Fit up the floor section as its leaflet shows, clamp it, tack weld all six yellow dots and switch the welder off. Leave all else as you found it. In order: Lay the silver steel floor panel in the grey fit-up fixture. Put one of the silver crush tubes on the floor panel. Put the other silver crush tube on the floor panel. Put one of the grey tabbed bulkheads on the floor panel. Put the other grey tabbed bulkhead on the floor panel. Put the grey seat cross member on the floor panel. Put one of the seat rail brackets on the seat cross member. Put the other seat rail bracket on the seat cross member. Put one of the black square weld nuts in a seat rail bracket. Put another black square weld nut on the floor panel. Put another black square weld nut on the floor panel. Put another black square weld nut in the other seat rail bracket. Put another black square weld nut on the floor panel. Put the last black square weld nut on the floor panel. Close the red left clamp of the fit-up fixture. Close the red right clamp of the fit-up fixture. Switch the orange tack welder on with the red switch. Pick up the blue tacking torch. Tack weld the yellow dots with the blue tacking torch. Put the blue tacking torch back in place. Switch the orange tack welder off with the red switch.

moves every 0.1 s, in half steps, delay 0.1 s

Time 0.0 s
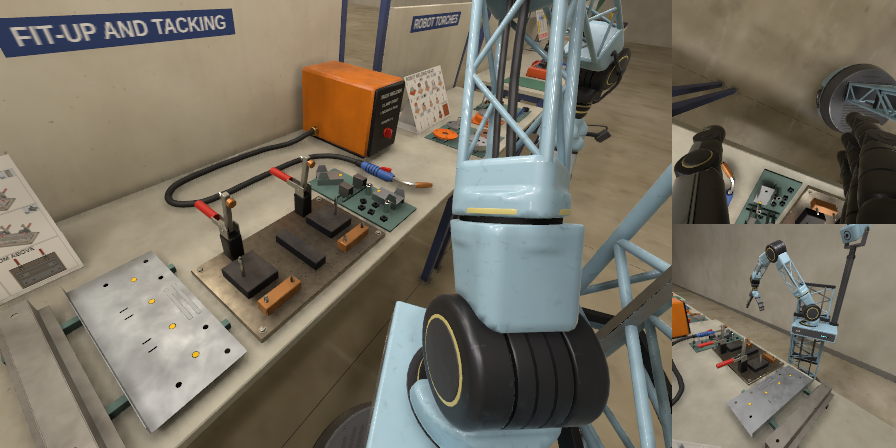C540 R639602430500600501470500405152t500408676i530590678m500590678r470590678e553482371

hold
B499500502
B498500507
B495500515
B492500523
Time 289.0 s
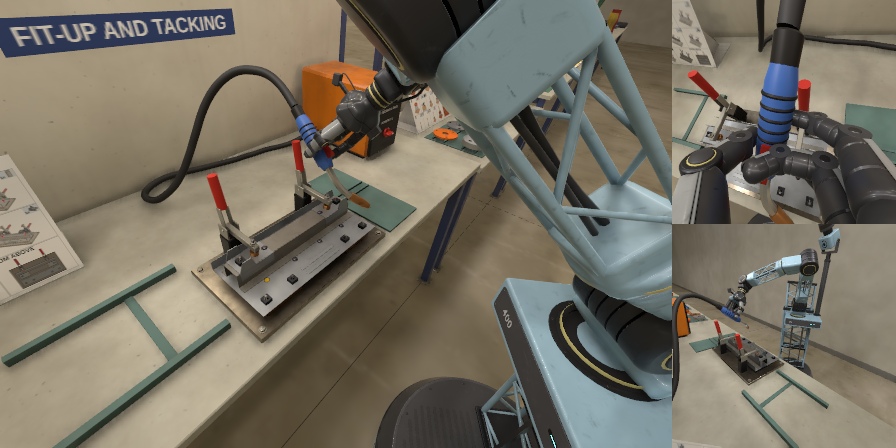C540 R492589429434573517547522586000t500457678i530513673m500475620r470506670e515498309

R440494415506494517500e514490415
R442494414507494516500e513498411
R441496412507492516500e514498415
R442496414506492517500
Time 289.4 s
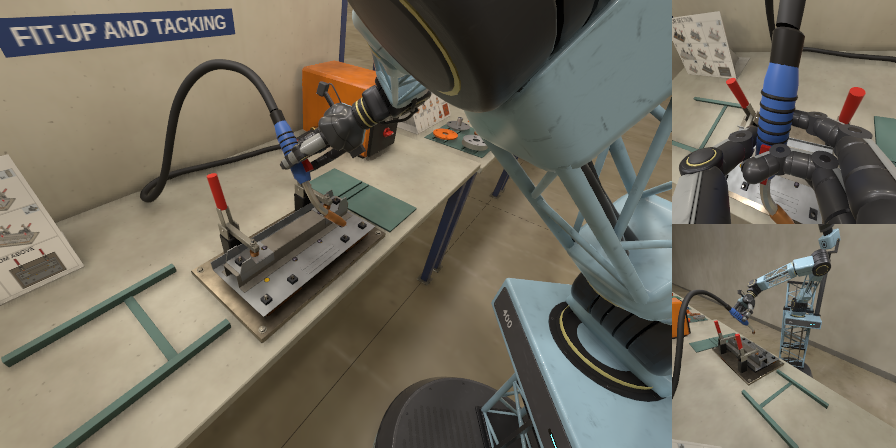C540 R480589412426564519542523588000t500457678i530513673m500475620r470506670e518497292

R443496416506494517500m500500498
R440496415506494517500m500500497e515508417
R439494413507494516500e514516413
R440496415507494516500m500500499
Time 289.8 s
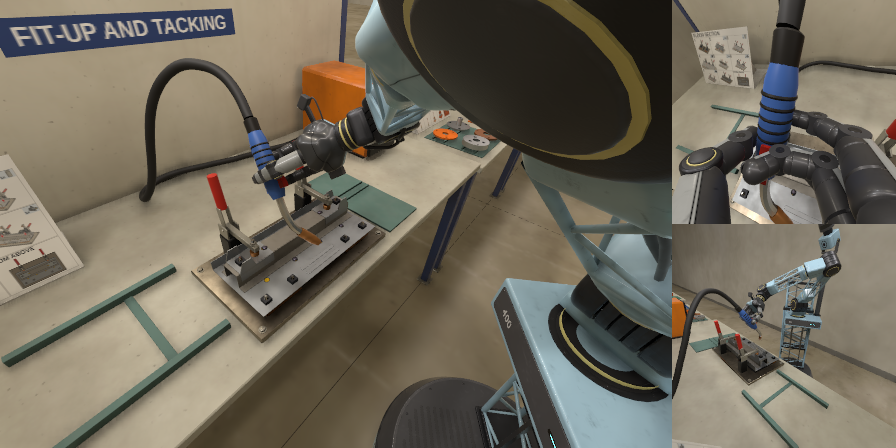C540 R468588394419555520538523590000t500457678i530513673m500475618r470506670e522499275

R440494415506494519500m500500501
R444498418506494519500e513526422
R449508424506494517500e503538429
R459522437506494513500e494544442
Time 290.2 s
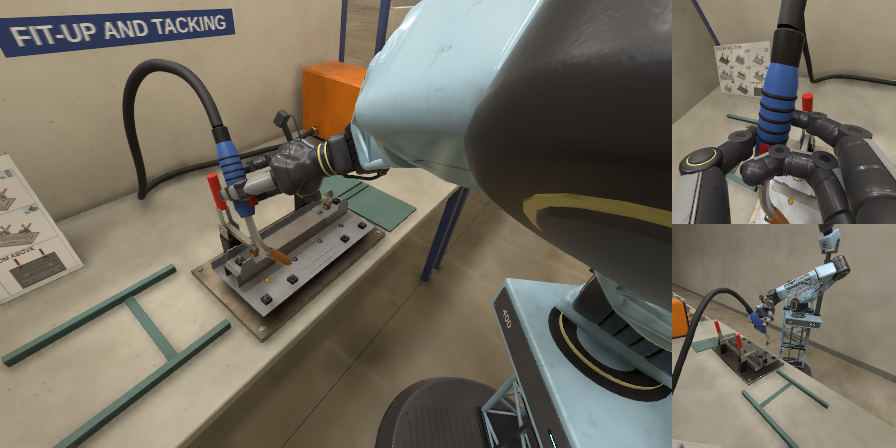C540 R456588378413544521534523591000t500456678i530512673m500475618r470506669e525504259

R476532465504496509500e483538468
R491534484e475532489
R499522498e478518501
Re488508503
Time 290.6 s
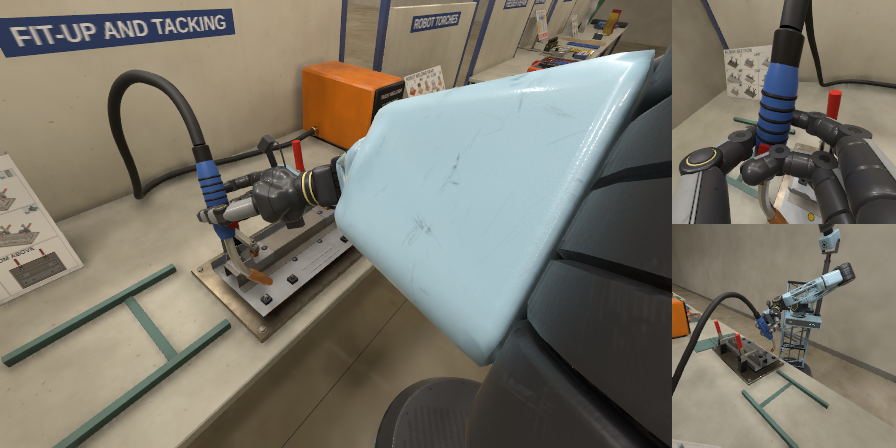C540 R451594371411540521532523592000t500456678i530512673m500475618r470505669e522511255

hold
hold
hold
R495500502502492504500
R489504509504486505500
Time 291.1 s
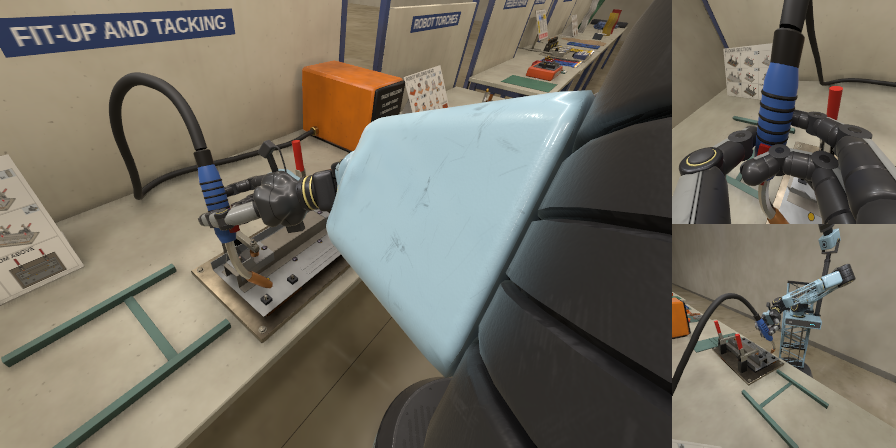C540 R451595371411540521532523592000t500456678i530512673m500475618r470505669e521512256

R484510514504484505500
R487510515503482503500
R488510512503482503500
R487510515504482505500
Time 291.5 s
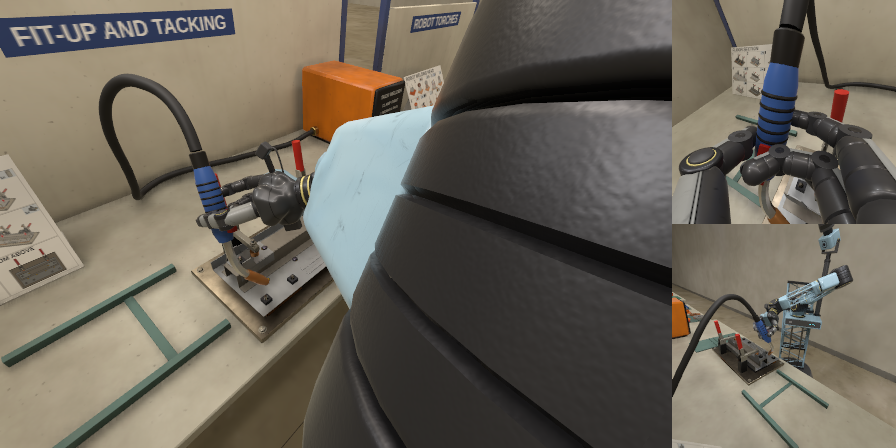C540 R448597373409538513523521595000t500456678i530512672m500475618r470505669e514515264

R488510512504484505500
R491506510502484504500
R496502506
R500500504501494502500
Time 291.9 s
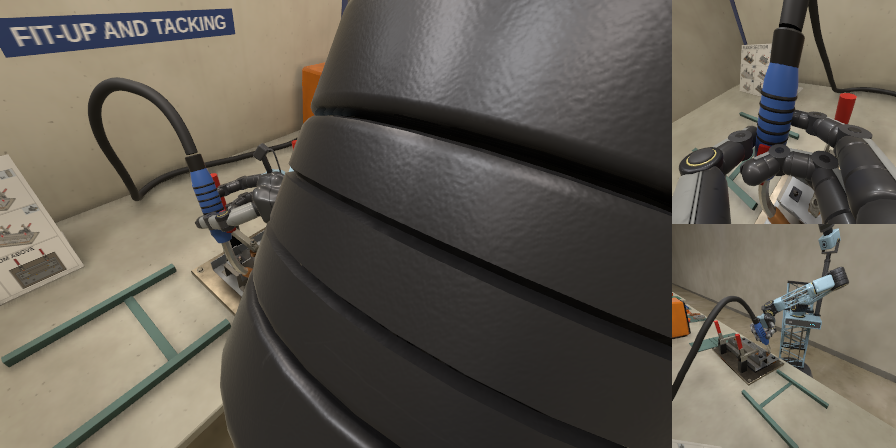C540 R446599375407536506513520597000t500456678i530512672m500475618r470505669e509518271

hold
hold
R500496500
hold
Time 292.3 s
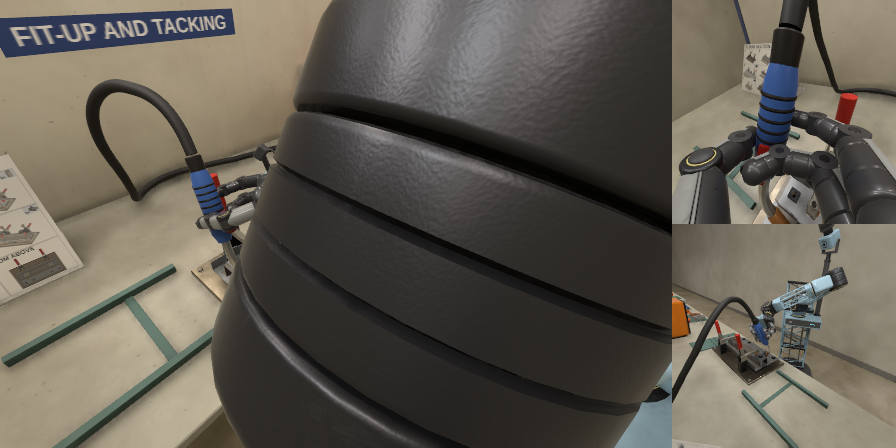C540 R446599376407536505513519597000t500456678i530512672m500475618r470505669e509518271

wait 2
R502500499
R505504498
R506508499
R504506500
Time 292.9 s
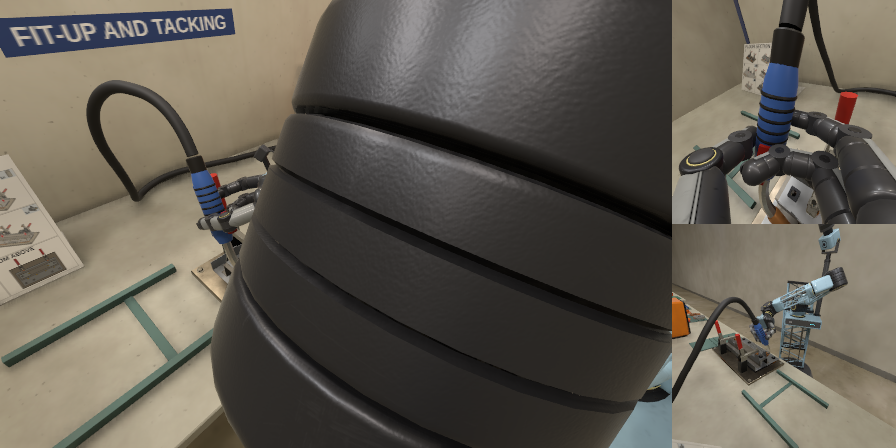C540 R447600375407536506513519597000t500456678i530512672m500475618r470505669e509519271

R500502500
hold
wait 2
Rm500502507
Rm500503508
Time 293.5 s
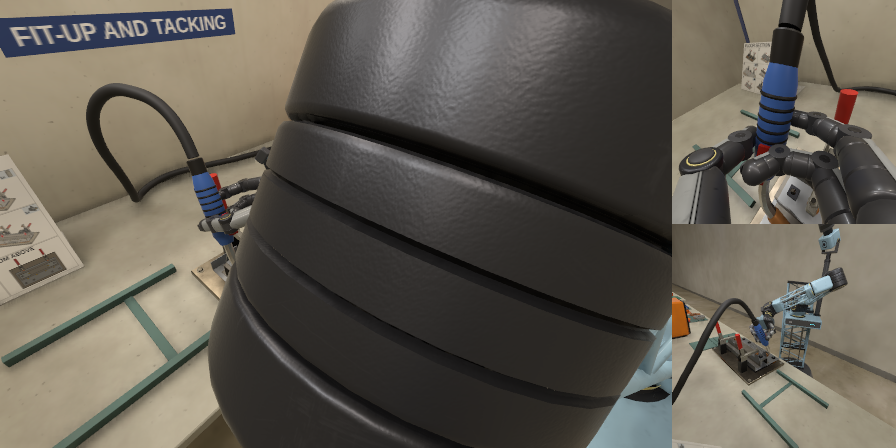C540 R446601375407536505513519597000t500456678i530512672m500475619r470505668e508519271

Rm500502507
Rm500501506
Rm500500505
Rm500501505
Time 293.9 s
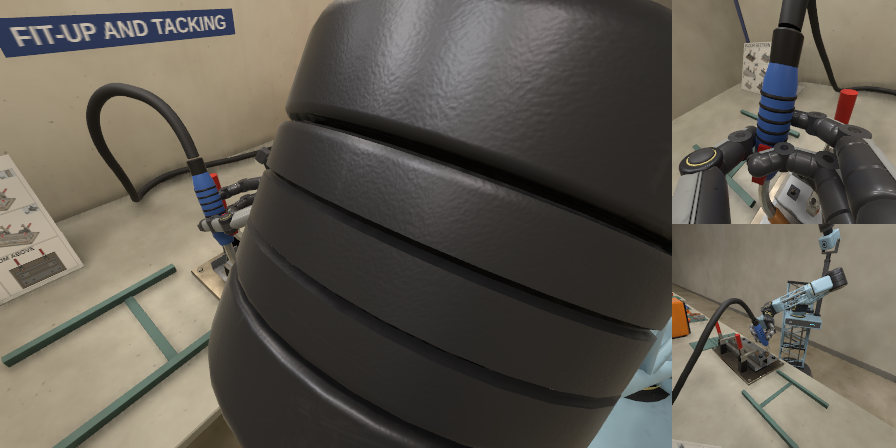C540 R446601375407536505513519597000t500456678i530512672m500477628r470505668e508519271

Rm500502506
hold
hold
hold
